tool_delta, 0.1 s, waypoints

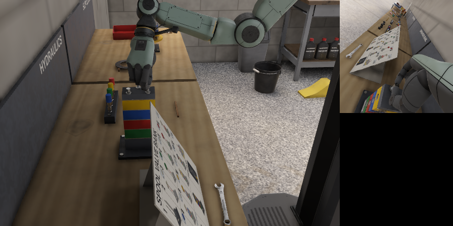R -75 477 986, 0 100 0, -18 0 -98, 1, tips 23 41 129, 25 68 130, 8 54 76, -13 51 67. Base. Camera 733, 0 50 87, 100 -1 0

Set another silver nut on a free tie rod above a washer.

R500500506500500500499t500504499i501496498m500499501r500500500 B500500500
